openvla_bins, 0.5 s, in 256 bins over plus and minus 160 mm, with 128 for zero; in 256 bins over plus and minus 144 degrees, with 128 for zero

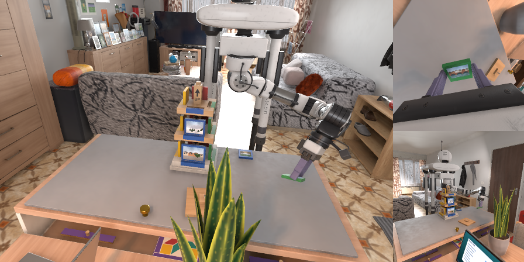R 332 146 779, -45 87 21, -58 -11 -81, 59. Base. Camera 568, 3 -89 -46

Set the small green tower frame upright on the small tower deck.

85 77 150 109 156 139 113 128 128 128
